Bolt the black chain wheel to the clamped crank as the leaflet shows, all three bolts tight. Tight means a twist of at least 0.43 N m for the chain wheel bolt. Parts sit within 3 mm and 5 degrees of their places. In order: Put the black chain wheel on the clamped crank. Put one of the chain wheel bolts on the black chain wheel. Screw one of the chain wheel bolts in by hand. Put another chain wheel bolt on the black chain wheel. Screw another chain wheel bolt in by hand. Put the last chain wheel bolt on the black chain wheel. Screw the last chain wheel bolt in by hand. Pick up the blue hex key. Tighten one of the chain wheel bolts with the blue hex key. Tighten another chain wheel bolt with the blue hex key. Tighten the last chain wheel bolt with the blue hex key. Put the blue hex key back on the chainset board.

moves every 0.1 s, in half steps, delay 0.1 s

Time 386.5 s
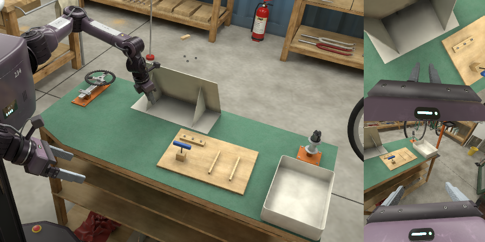C537 R444683433576559527546479414110e336677379 L484751610532594515554495416023e399669633

B529492482
B538489477
B543487474
B543488474
B540489476
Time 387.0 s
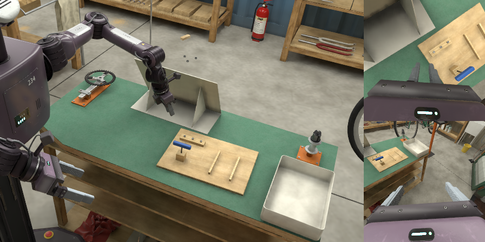C537 R458685409578560519538480410110e343676369 L515752582533594512545496411023e429668617

B533491480
B523493485
B512496492
hold
hold
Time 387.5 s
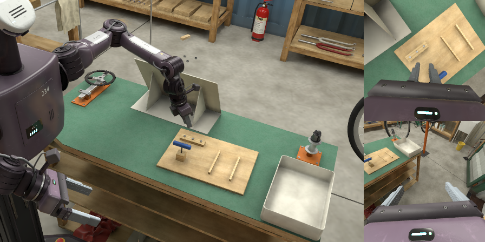C537 R461684401579559516534480408110e346677363 L524751571533594510542495409023e442669607

hold
hold
hold
hold
hold
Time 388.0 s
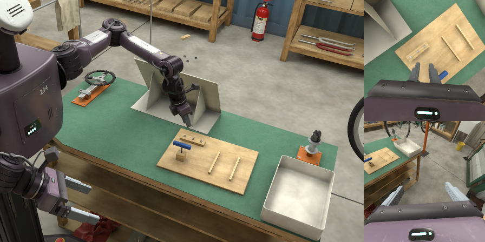C537 R461684401579560516534480408110e346676363 L524752572533594510542495409023e443668607

hold
hold
hold
L497512516493480501500
L497526531483458503500
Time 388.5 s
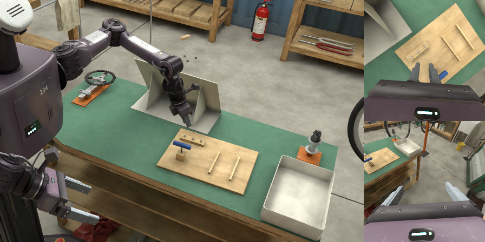C537 R461684401579559516534480408110e346676363 L524753573532594510548493412023e443668607

L496536540475438511500
L493542545472422518500
L495546541474414524500
L494550532477412527500
L495548522486422522500
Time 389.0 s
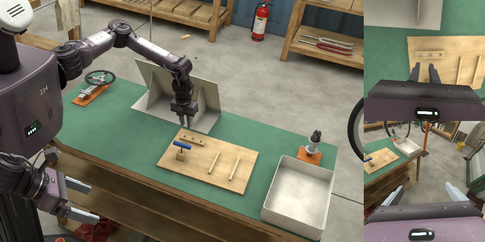C537 R461684402579559516534480408110e346676363 L523767585507600502597494477023e451668602

L495546515493434516500
L496538509496452509500
L497528503498472504500
L497514501500488500500
hold
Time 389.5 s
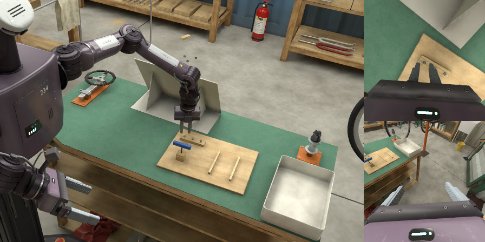C537 R461684402579559516534480408110e346676363 L523775587500600500600500509023e459670597

L498498499
hold
L498498499500500500500
hold
L496506498
L496518498e513498490
L498524499
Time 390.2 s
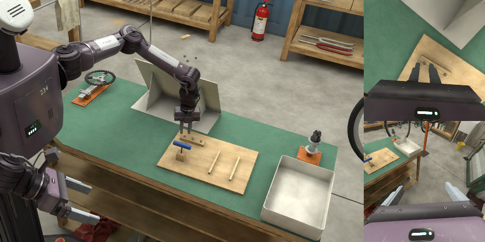C537 R461684402579559516534480408110e346676363 L523777587500600500600500509023e460670597

L501520498
L496514498
L498504499498500499500
hold
hold
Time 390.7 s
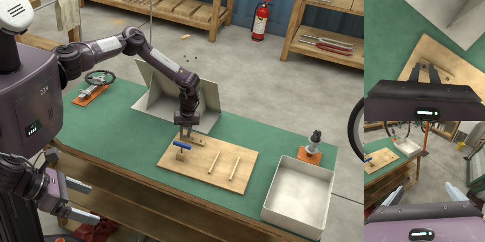C537 R461684402579559516534480408110e346676363 L523781586500600500600500509023e461670595

L498498499500500500484
hold
hold
hold
hold
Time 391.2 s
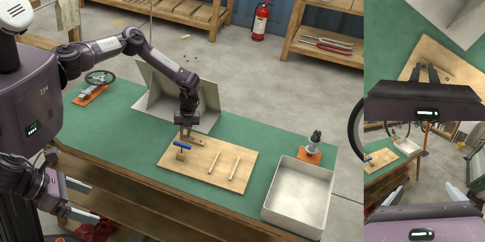C537 R461684402579559516534480408110e346676364 L523781586500600499600500509009e461670595

hold
hold
L496498498501500498497
L496498498501500498497
L498498499500500500497
L498498499500500500497
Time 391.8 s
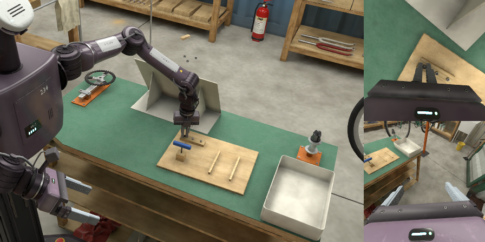C537 R461684402579559516534480408110e346676364 L523781586500600500600500509009e461670596

L498498499500500500497
hold
hold
hold
L498484499
L498468499500496500500
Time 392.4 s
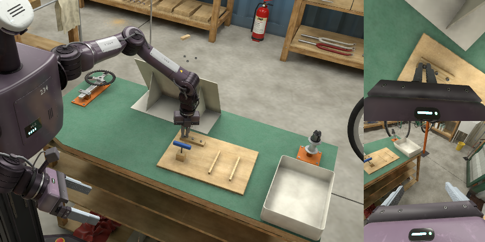C537 R461684402579559516534480408110e346676364 L523779586500600500600500510009e460670596

L496462498501478498500
L496464498502456495500
L496464498501432487500
L493462497502416481500
L491462496500410476500
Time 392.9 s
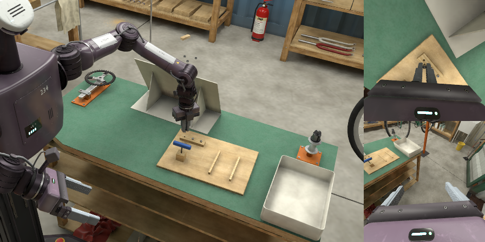C537 R461684402579559516534480408110e346676363 L523770586509600503583491556009e452668602

L490464493497408472500
L488466492493410471500
L487468490489414471500
L483472488487426475500e459504514
L482478487487438481500e469508510
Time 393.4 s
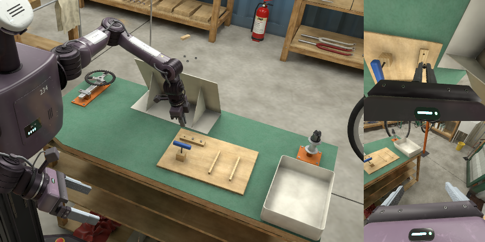C537 R461684401579559516534480408110e346676363 L520761584529595512512484598009e438668609

L485484489488454488500
L487490490491470491500
L492496494495484496500
L496498498
hold
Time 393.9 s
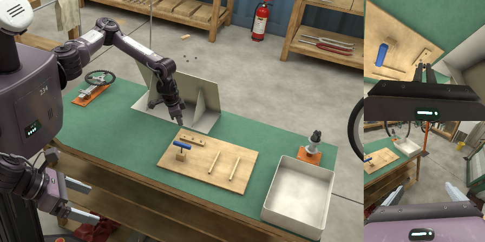C537 R461684401579559516534480408110e346676363 L517759582532594513485491598009e435669610

hold
B496501502
B485504509
B471508519
B458511527
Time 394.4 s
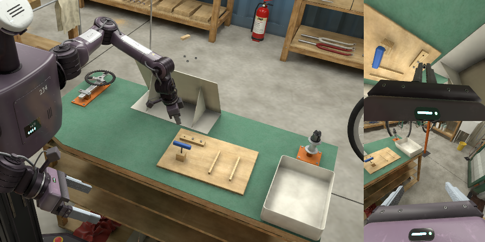C537 R459685409578560520538480410110e344677367 L507759592531594515481491598009e426669616

B450513532
B448514533
B453513530
B463510523
B477506515
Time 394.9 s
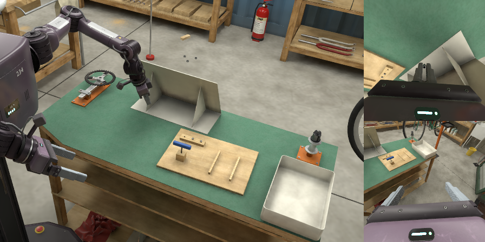C537 R443683436576559527547479414110e337675380 L473759623530594517471492595009e390669636

B491503506
B493504506
B485511512
B472518520
B462524527
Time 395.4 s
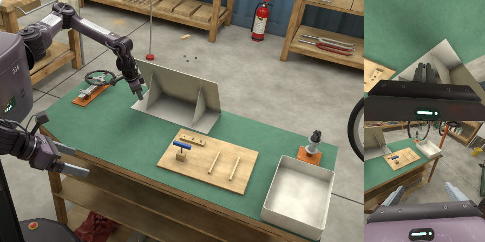C537 R444686443574560531551481416110e336676386 L465759631528594520467490594009e377669645

B454529533
B449532537
B448532537
B450531536
B454529534
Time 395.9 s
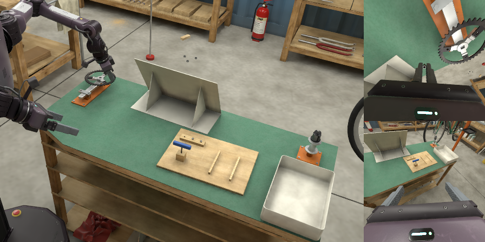C537 R426684482570559540562479424110e330676409 L422759671526594523454492588009e335669671

B460525530
B469519523
B479513516
B490507508
hold
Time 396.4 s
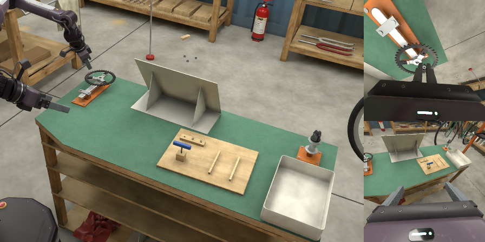C537 R415684501566559546567479429110e325676421 L396759689525594525447492585009e311669682

hold
hold
hold
hold
hold
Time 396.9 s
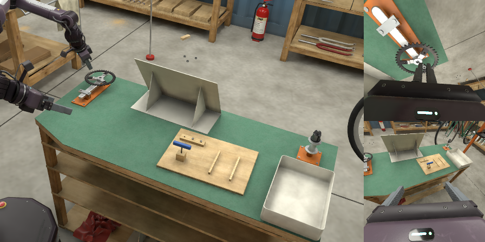C537 R416684501566559546568480429110e326676420 L397759689524594525447491585009e310669682

hold
hold
hold
L499506497491484500500
L497516497481466504500
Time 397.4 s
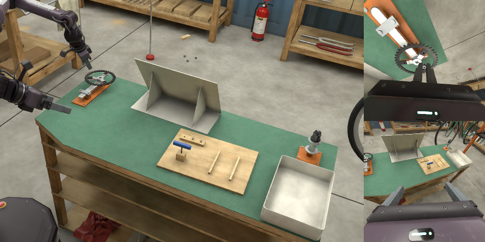C537 R416684501566559546568480429110e325676420 L397760688522595522440495580009e312669682

L496522498473456512500
L500522500469450517500
L502520501470450517500
L500518500477456516500
L498518499486468511500
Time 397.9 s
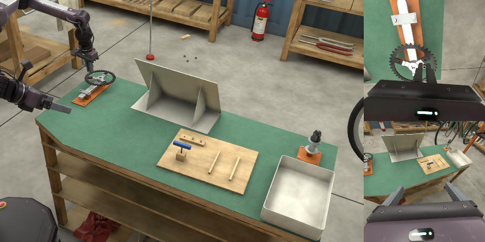C537 R417684501566560546568480429110e326676420 L398766689503600504413501550009e327668682

L496516498493478506500
L496510500497488503500
hold
L499498497
hold
hold
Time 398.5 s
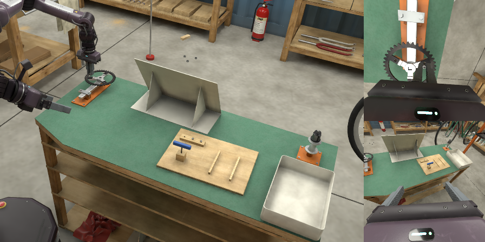C537 R416684501566559546568480429110e326676420 L398769689500600500408500540009e331668681

L498502499501496498500
L496508498501490498500
L496510498500490500500
L496508498500494500500
L498508499
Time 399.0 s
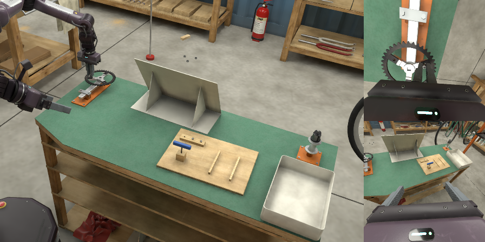C537 R416684501566559546568480429110e325676420 L397771689500600500406500534009e331669681

L498508499
L499506497
hold
hold
hold
L499500497500544500500
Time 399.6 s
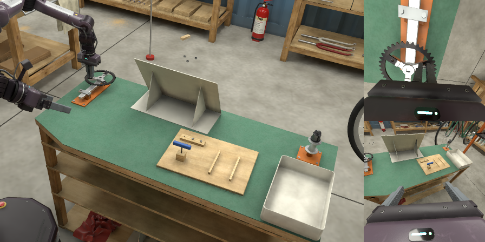C537 R416684501566559546568479429110e326676420 L397772689500600500406500534009e332669681

L499500497500590500500
L499500497500604500500
L499500497500606500500
L499500497500608500500e506494501
L499500497500608500500
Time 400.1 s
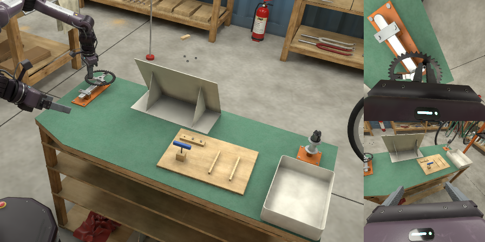C537 R416684501566559546568479429110e326676420 L397772689500600500463500593009e332669681

L499500497500608500500
L499500497500606500500
L499500497500606500500
L499500497500606500500
L499500497500606500500e507494499
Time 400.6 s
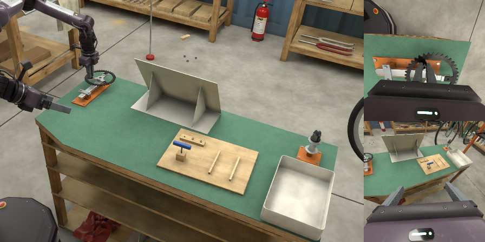C537 R416684501566559546568480429110e326676421 L397772689500600500560500580009e332668681

L499500497500606500500
L499500497500606500500
L499500497500606500500
L499500497500606500500
L499500497500606500500
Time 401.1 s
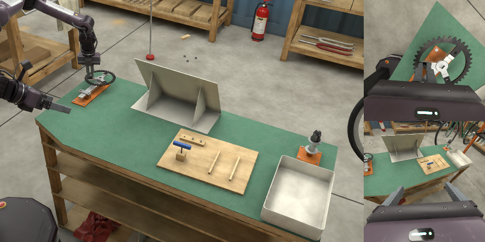C537 R416684501566559546568480429110e326676421 L397773689500600500598500480009e332668681

L499500497500606500500
L499500497500606500500
L499500497500606500500
L499500497500606500500
L499500497500604500500
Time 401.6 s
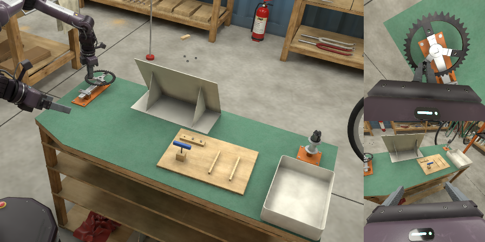C537 R416684501566559546568480429110e326676421 L397773689500600500543500410009e332668681

L499500497500604500500
L499500497500606500500
L499500497500606500500
L499500497500606500500
L499500497500606500500
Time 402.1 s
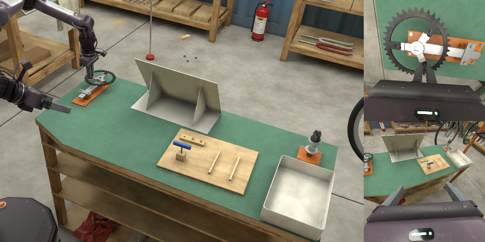C537 R416684501566559546568480429110e326676421 L397773689500600501446501416009e332668681

L499500497500606500500
L499500497500598500508
L499500497500560500500
L499500497500520500500
hold
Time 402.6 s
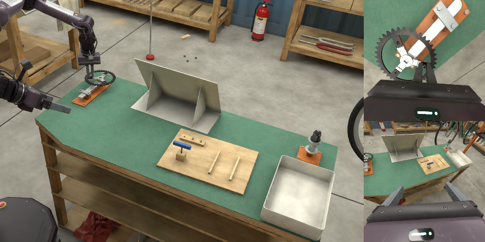C537 R416684501566559546568480429110e326676421 L397773689500600501402501478009e332668681

hold
hold
L496498500500492500500
L496498498500454500500
L496498498500414500500
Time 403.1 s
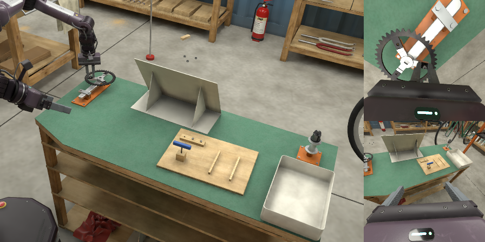C537 R416684501566559546568480429110e326676421 L398773689500600500407500464017e332668681

L498498499500396500500
L498498499500394500500
L498498499500394500500
L498498499501394498500
L499498497501394498500
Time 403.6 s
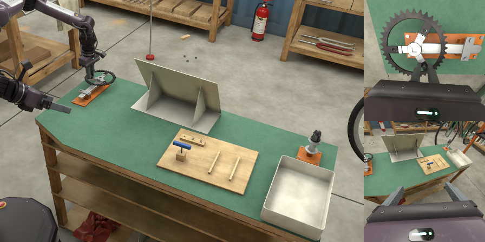C537 R416684501566559546568480429110e326676421 L397773689500600500472500404017e332669681

L499498497500394500500
L498498499500394500500
L498498499500394500500
L496498498500394500500e504496502
L498498499501394498500
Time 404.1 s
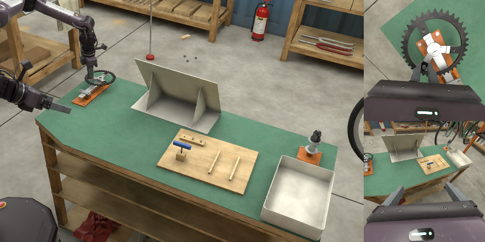C537 R416684501566559546568480429110e326676421 L397773689500600500567500426017e332669681

L499496497501394498500
L496498498500394500500
L498498499500394500500
L498498499500394500500
L498498499500394500500
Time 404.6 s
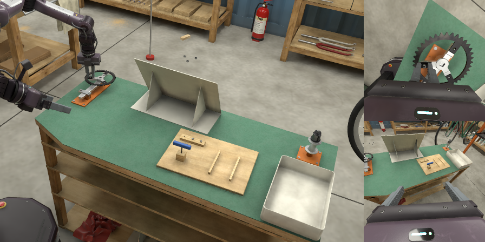C537 R416684501566559546568480429110e326676421 L397773689500600500598500519017e332670681

L498498499500394500500
L499498497500394500500
L499498497500394500500
L498498499500394500500
L496498498500394500500e504496502
